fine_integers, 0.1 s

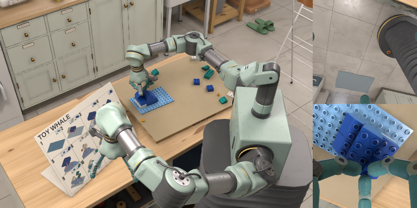R 509 -424 975, -10 -7 -99, 79 60 -12, 10, tips 0 -14 132, 11 7 132, -11 6 132. L 507 220 1199, 0 0 -100, 0 -100 0, 142, tips 0 82 147, 71 -41 147, -71 -41 147. Base. Camera 300 1015 2253, 7 -73 -68, -99 -10 1
50919,-42354,97460,-13630,-27623,1706,1048,0,-1392,13184,1128,653,13188,-1112,626,13183,50747,21956,119898,-31410,-1,29,14210,0,8201,14657,7110,-4106,14652,-7110,-4104,14653,0,0,0

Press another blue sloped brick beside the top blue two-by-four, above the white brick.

51057,-42533,97096,-13636,-27623,1702,1174,0,-1429,13269,1205,658,13285,-1180,731,13277,50748,21955,119899,-31408,-1,42,14210,0,8202,14656,7110,-4106,14652,-7110,-4104,14652,-2,-1,-2
